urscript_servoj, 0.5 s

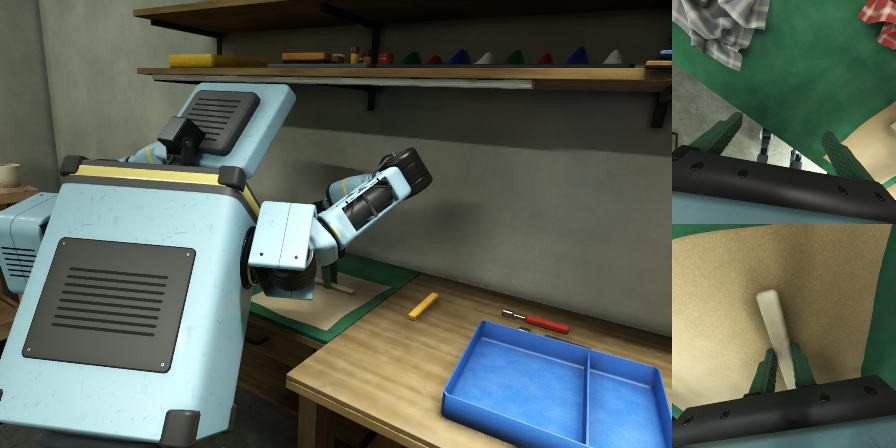R joints -9 135 34 120 108 -68 -8, 445 -299 16, -6 -14 -99, 89 -46 1, 21. L joints 135 24 -73 100 -77 109 -100, 476 81 169, 0 0 -100, 0 -100 0, 110. Torso joints 273. Base. Camera -710 -414 513, 96 9 -27, 11 -99 5
servoj([-0.1583, 2.3629, 0.5979, 2.0958, 1.8850, -1.1803, -0.1315]) # right
rq_move(206) # right
servoj([2.3563, 0.4149, -1.2711, 1.7445, -1.3427, 1.9007, -1.7496]) # left
rq_move(0) # left
set_torso([0.273])
set_base([0.000, 0.000, 0.0000])

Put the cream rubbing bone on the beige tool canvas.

servoj([-0.1582, 2.3629, 0.5981, 2.0955, 1.8858, -1.1805, -0.1322]) # right
rq_move(179) # right
set_base([0.000, 0.000, 0.0001])
